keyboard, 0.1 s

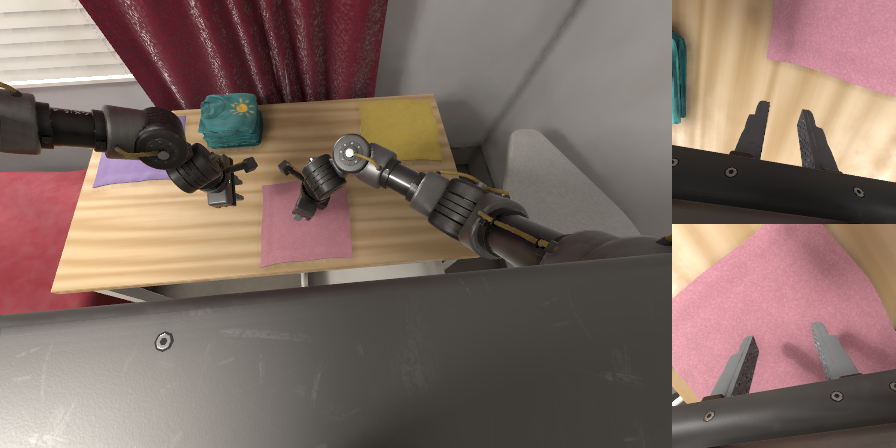R -93 717 368, -33 93 15, 33 -3 94, 56. L -254 661 388, 6 94 33, 11 32 -94, 30. Base. Camera 1615, 0 91 40, 100 0 0

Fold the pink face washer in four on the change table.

R> d8 r3 w9 q2 l1 x4 L> d5 f4 w8 k2
